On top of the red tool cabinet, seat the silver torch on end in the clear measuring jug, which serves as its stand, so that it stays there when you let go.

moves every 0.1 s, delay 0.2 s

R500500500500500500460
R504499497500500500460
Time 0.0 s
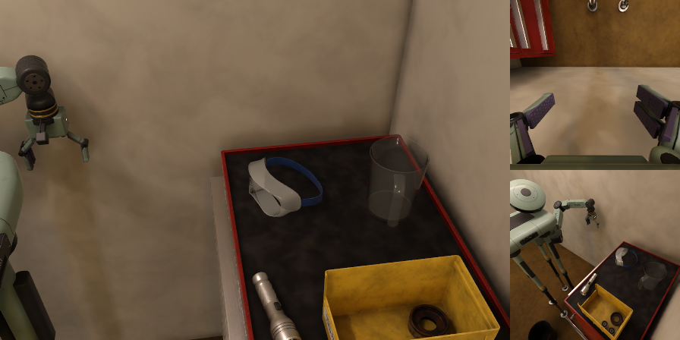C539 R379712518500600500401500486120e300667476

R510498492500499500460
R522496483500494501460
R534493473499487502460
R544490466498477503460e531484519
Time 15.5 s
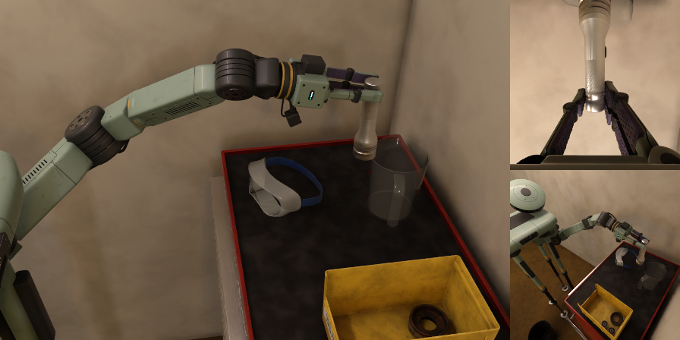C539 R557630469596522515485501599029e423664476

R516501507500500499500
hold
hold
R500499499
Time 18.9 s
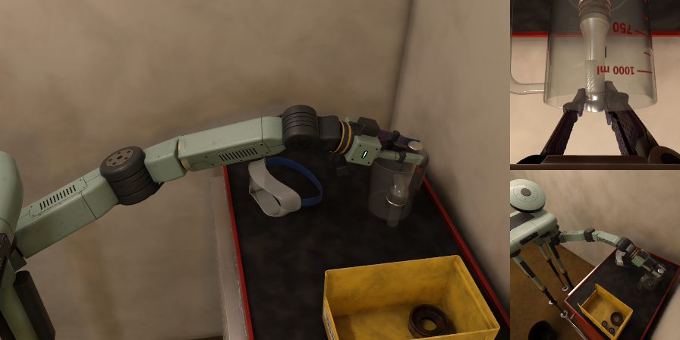C539 R579672474593534514485499599029e437680467

hold
hold
hold
hold
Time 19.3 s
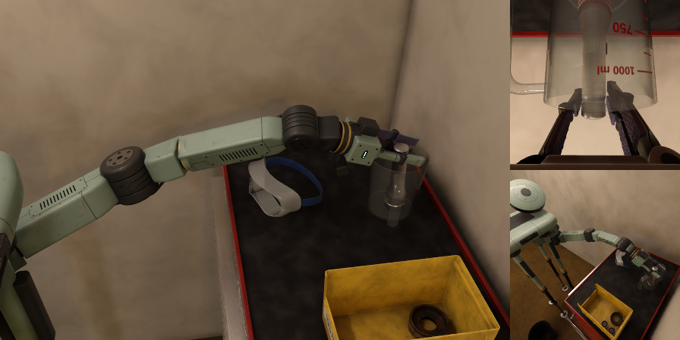C539 R579672474593534514485499599042e437680467

hold
R498497500
R494493499499500500500
R487486498
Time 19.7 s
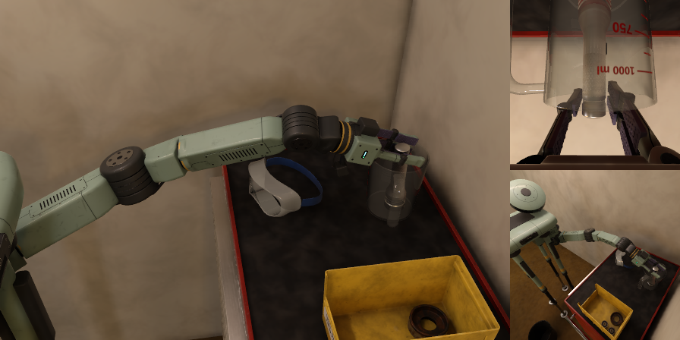C539 R579671474593534514485499599042e436680467

R481479498
R475474497
R471473496
R468475495
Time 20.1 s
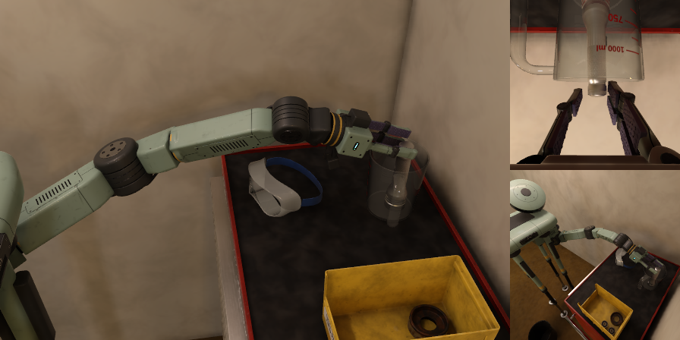C539 R572664473593534514485500599042e431676473

R469477495
R477484496
R486491498
R494497499
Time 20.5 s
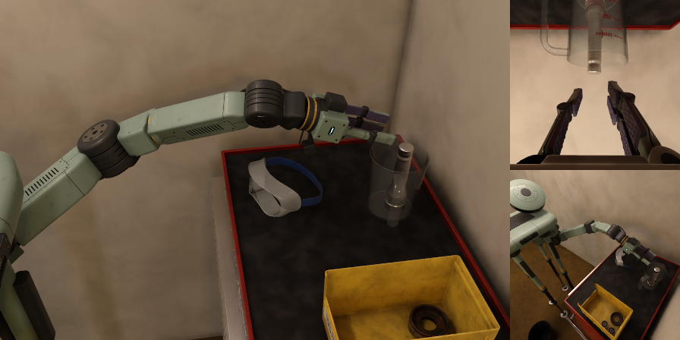C539 R560654471593534514485500599042e422671480

hold
hold
hold
R500500500
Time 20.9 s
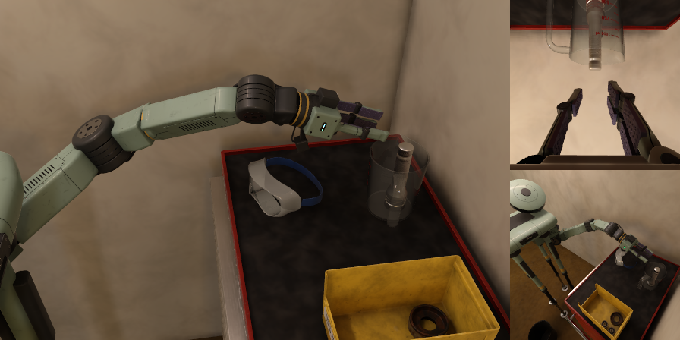C539 R558653471593534514485500599042e421671481

hold
hold
hold
hold
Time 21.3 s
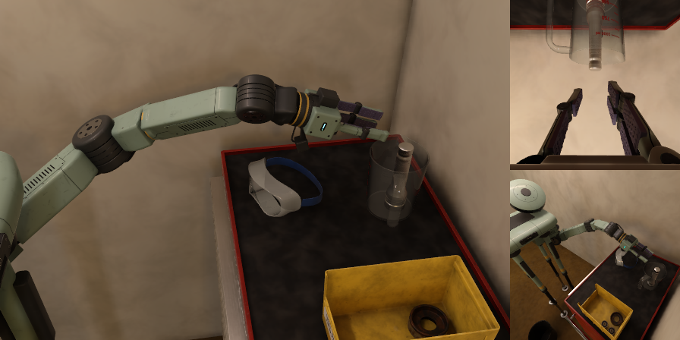C539 R558653471593534514485500599042e421671481

hold
hold
hold
hold
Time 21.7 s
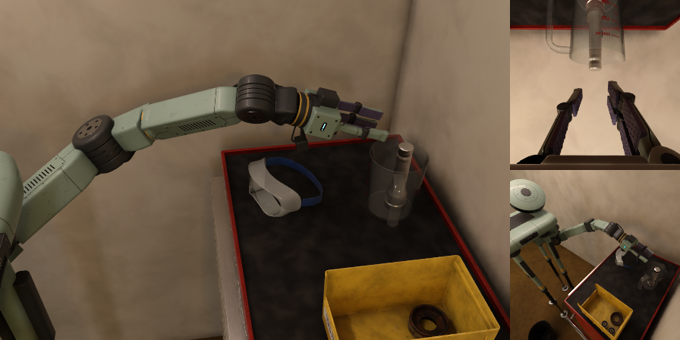C539 R558653471593534514485500599042e421671481

done
